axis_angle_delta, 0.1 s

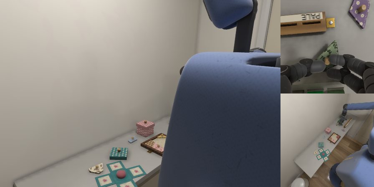R 730 -514 52, 1 0 -100, -10 99 0, 4, tips 0 -15 158, 15 13 160, -15 9 159. Base. Camera -230 486 578, 82 -52 -24, -53 -84 2

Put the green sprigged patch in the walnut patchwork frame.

position: -1.7 5.2 0.5; rotation: -0.13 0.14 -0.98 2.5; gripper: 0.1; thumb: 0.0 0.2 -0.1; index: 0.0 -0.4 -0.2; middle: 0.0 0.0 0.0
